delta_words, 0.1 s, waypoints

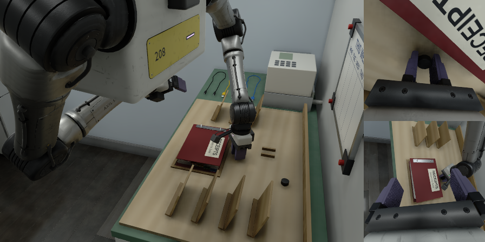R -48 436 904, 55 55 63, 83 -47 -31, 94. L 195 691 891, 0 100 0, -20 0 98, 25. Base. Camera 721, -1 52 85, 100 2 0

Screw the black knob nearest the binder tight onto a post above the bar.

R near 1 tipaway 0 L up 7 away 1 tipaway 0 close 25 B500500500
